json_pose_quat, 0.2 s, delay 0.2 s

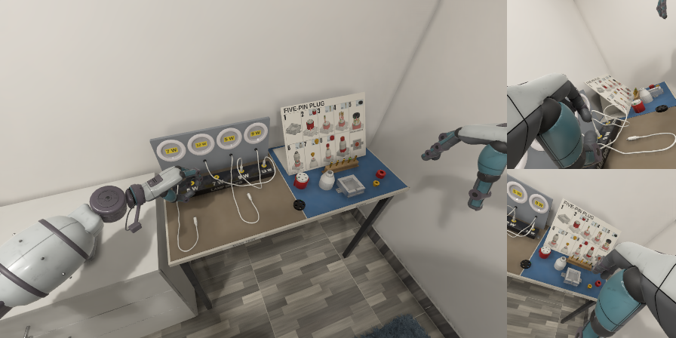R 427 -476 382, 0 0 -100, 100 0 0, 119, tips 21 -14 152, 30 130 154, 6 130 155. L 628 146 158, 32 -58 -75, -50 57 -65, 7, tips 24 -39 133, 26 -78 135, 9 -54 93. Base. Head -5 46. Camera 134 -7 748, 69 -6 -72, -9 -100 0
{"right": {"position": [0.427, -0.476, 0.382], "rotation": [0.000, 0.708, 0.707, 0.001], "gripper": 0.119, "thumb": [0.021, -0.014, 0.152], "index": [0.030, 0.130, 0.154], "middle": [0.006, 0.130, 0.155]}, "left": {"position": [0.628, 0.146, 0.158], "rotation": [0.059, -0.304, 0.884, -0.350], "gripper": 0.007, "thumb": [0.024, -0.039, 0.133], "index": [0.026, -0.078, 0.135], "middle": [0.009, -0.054, 0.093]}, "base": [0.000, 0.000, 0.000], "head": [-0.087, 0.802]}

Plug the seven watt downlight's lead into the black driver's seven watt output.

{"right": {"position": [0.427, -0.477, 0.381]}, "left": {"position": [0.619, 0.177, 0.116], "rotation": [0.069, -0.192, 0.968, -0.144], "thumb": [0.024, -0.038, 0.134]}, "head": [-0.090, 0.802]}
